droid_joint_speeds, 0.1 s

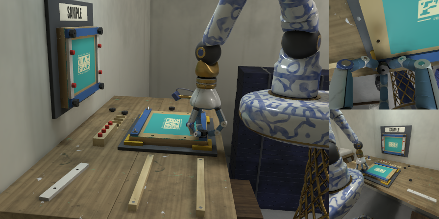R joints -58 37 -40 137 63 26 95, 343 120 50, 0 1 -100, -65 -76 -1, 27, tips 0 -23 132, 18 10 132, -19 11 132. Torso joints 574. Base. Camera 362 1056 384, 10 -96 -27, -99 -12 3

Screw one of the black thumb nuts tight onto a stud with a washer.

[0.44, -0.15, 0.47, -0.03, -0.53, -0.23, -1.76, 0.80, 0.000, -0.001, 0.010, 0.000, 0.000, 0.000, 0.000, 0.000, 0.000, 0.000, 0.000, 0.000, 0.00]
